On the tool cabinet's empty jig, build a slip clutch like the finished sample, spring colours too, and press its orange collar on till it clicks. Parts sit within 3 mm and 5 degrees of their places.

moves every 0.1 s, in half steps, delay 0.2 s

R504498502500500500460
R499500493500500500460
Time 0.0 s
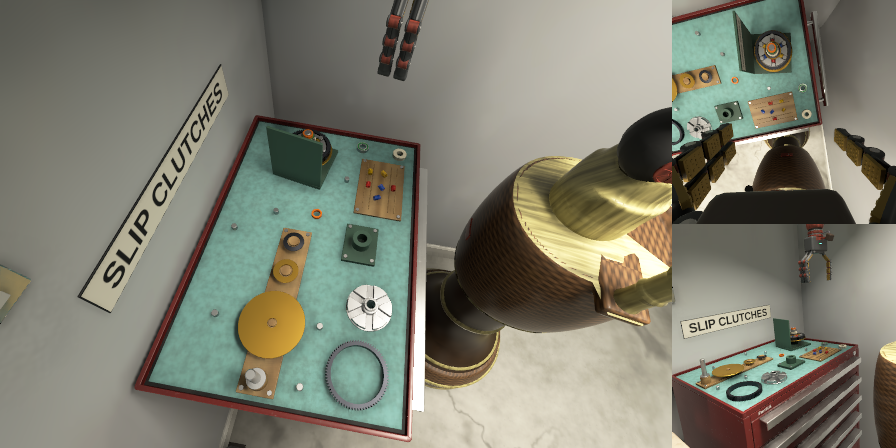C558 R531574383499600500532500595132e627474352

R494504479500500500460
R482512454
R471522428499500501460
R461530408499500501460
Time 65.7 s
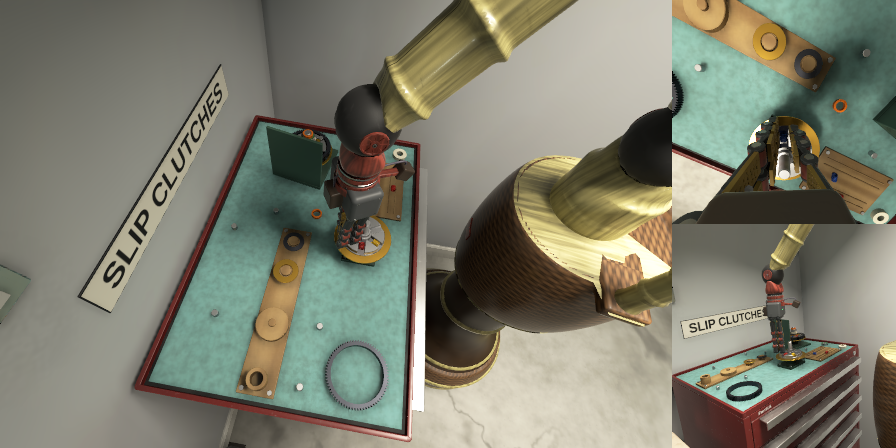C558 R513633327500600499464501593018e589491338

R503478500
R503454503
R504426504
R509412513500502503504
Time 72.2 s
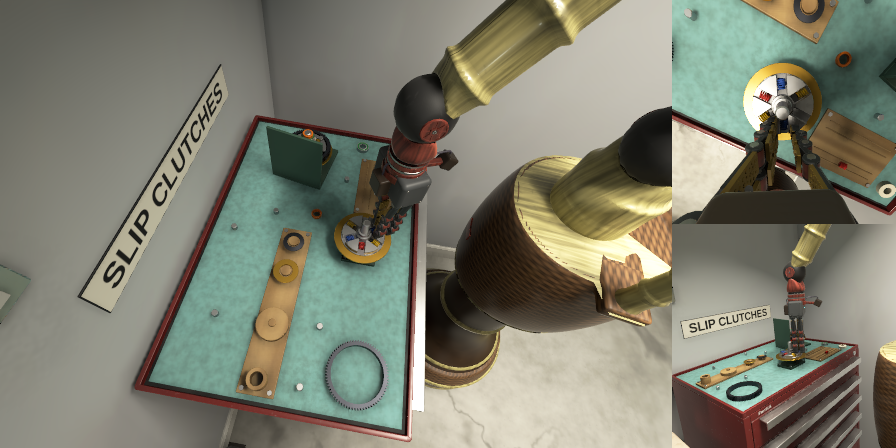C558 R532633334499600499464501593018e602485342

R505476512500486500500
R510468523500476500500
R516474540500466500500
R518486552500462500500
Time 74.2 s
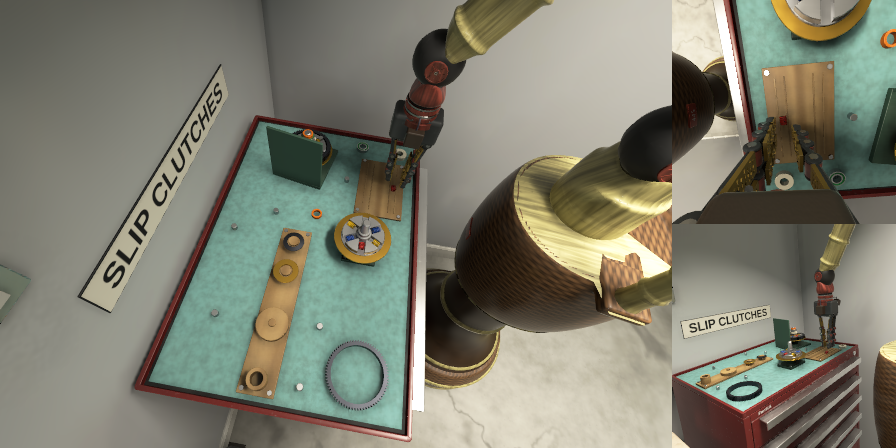C558 R544639372500600499402500519022e606486356

hold
R501500501
R501504501500498500500
R501514501500496500500
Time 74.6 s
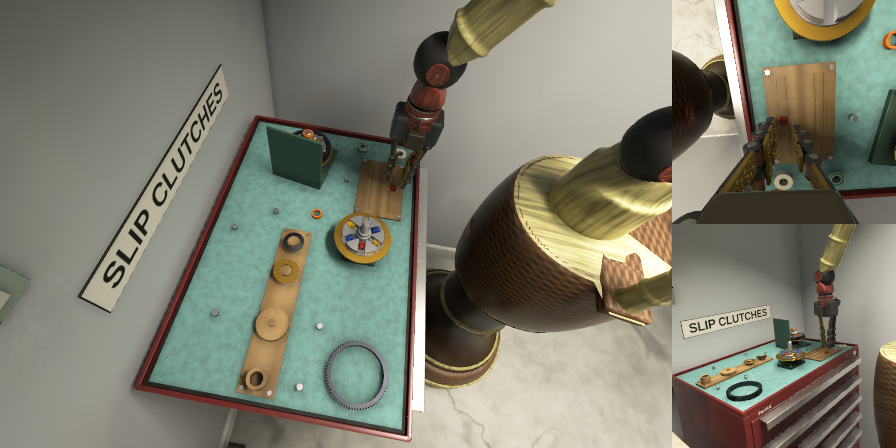C558 R544639371499600500402499519022e606486356

R501522501500494500500
R504522502
R503514500
R504506502
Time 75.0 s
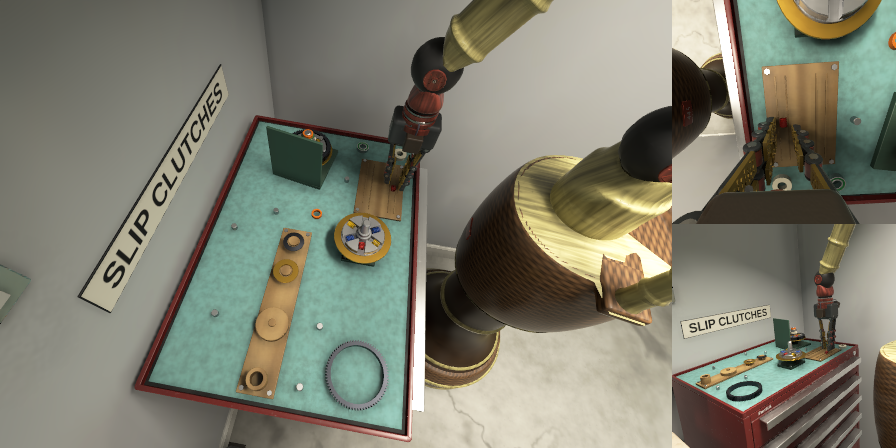C558 R544642371500600500401500517022e603487357

hold
hold
R501496501500500500486
hold
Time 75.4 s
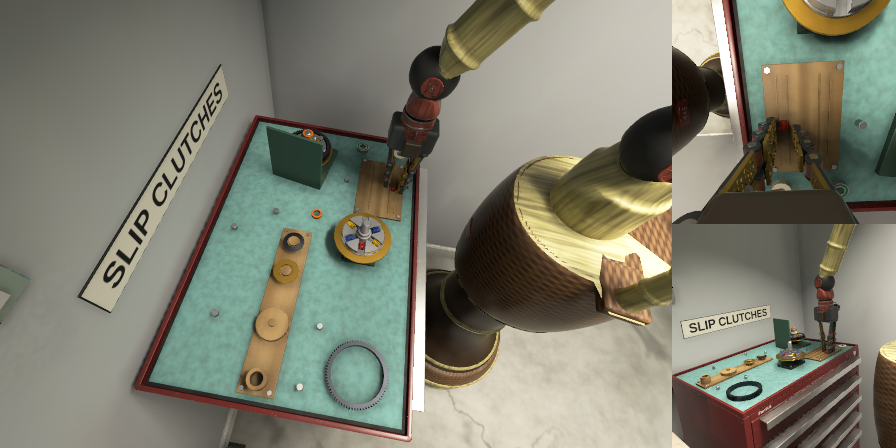C558 R544645372499600500401500516022e602488357

hold
hold
hold
hold
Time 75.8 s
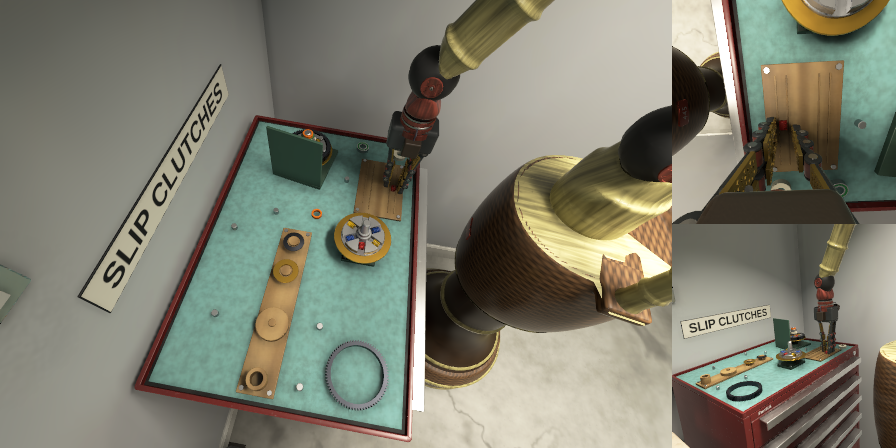C558 R544644372500600500401500516019e602488357

hold
R503498500499500501497
R503496500499500501497
R503484500500500500497
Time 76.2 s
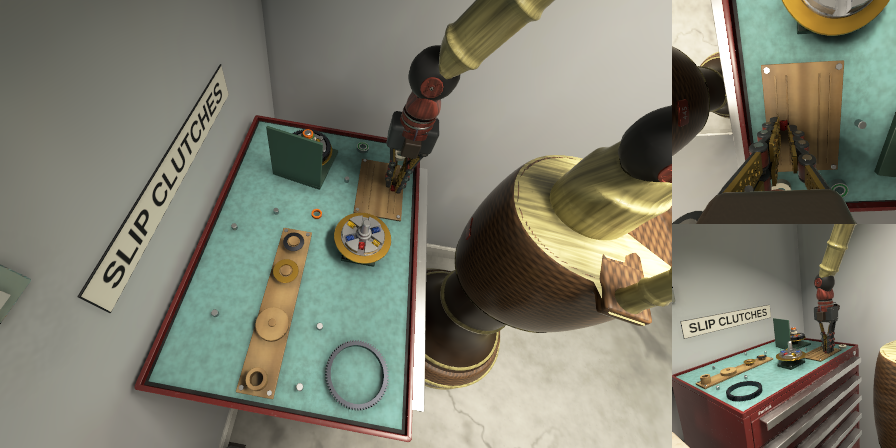C558 R544644372500600500401500516011e602488357

R499472496500500500497
R488456478
R476446457
R461450435500500500497
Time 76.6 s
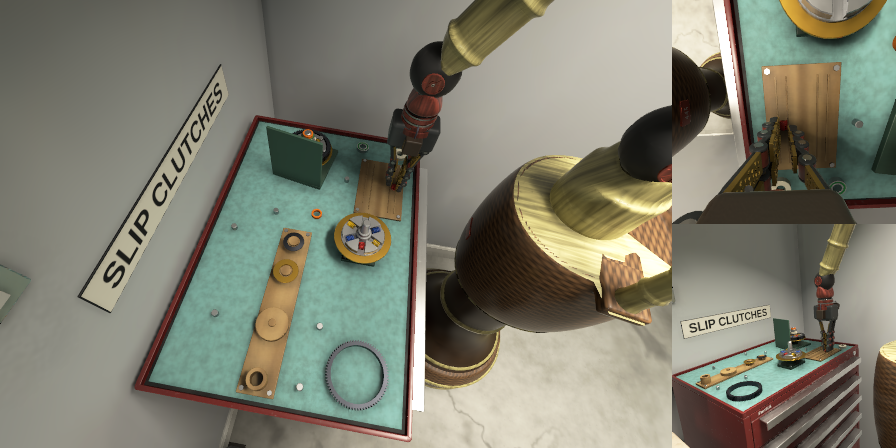C558 R544642371499600499401499516011e604487356

R452460422500500500497
R449470416499500499497
R448472417497500500497
R455480422497500500497
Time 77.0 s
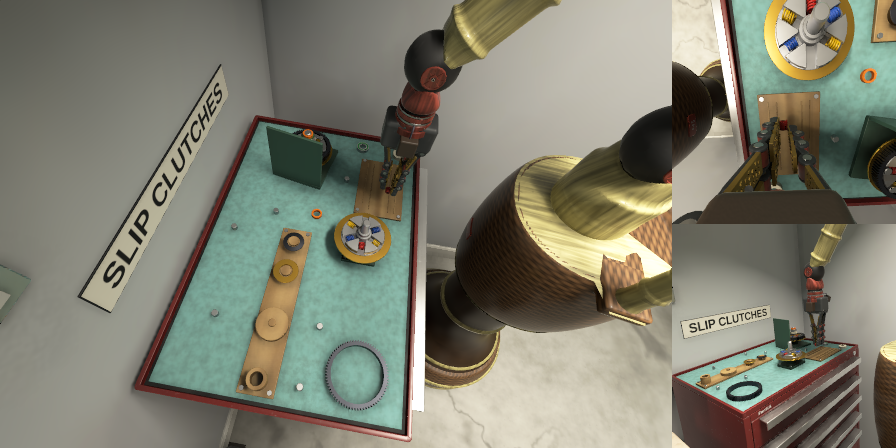C558 R537633359499600500401499516011e606484351

R461488432
R476506454499500501497
R488516478499500501497
R500514494497500500497
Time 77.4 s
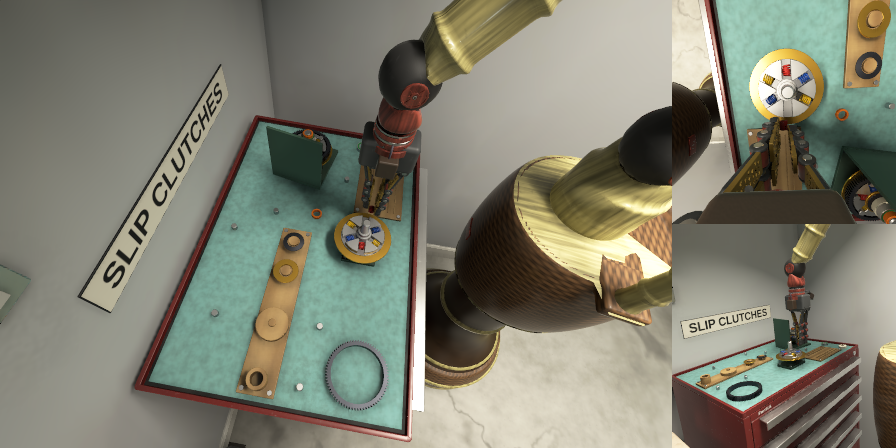C558 R526629343500600500401500516011e601485345

hold
hold
hold
hold
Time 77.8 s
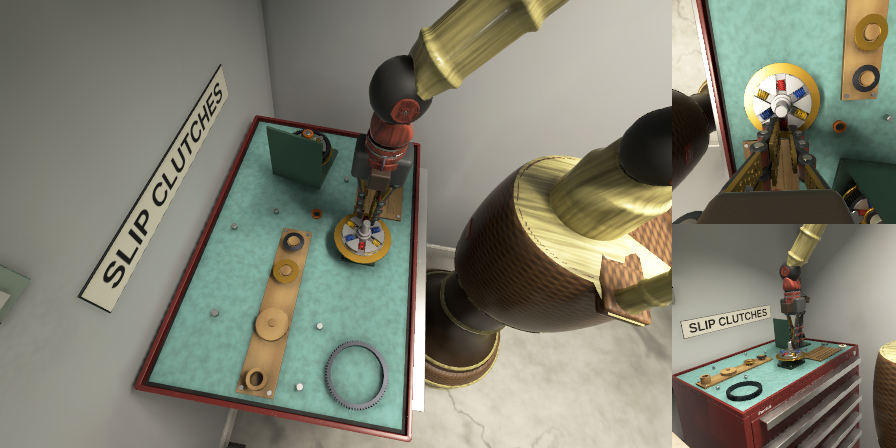C558 R524632340500600499401500516011e598487344

R501498501
hold
R501500501
hold
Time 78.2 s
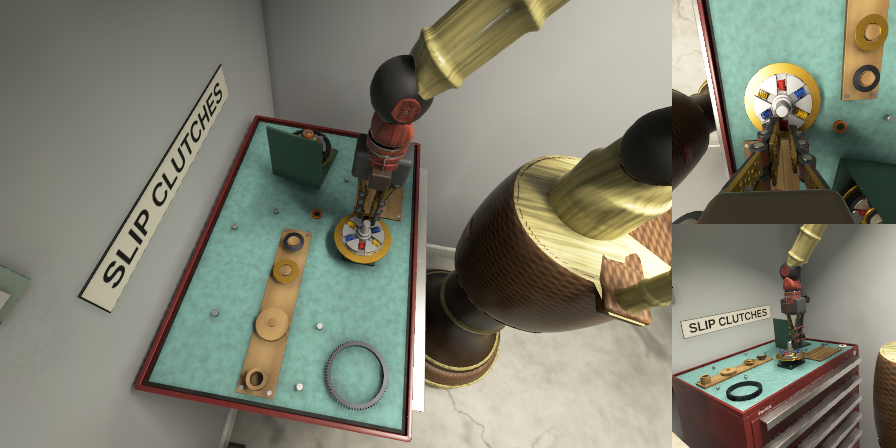C558 R524632340500600499401500516011e598487344

R504498502501500501497
R504496502501500501497
hold
R501496501500500500497
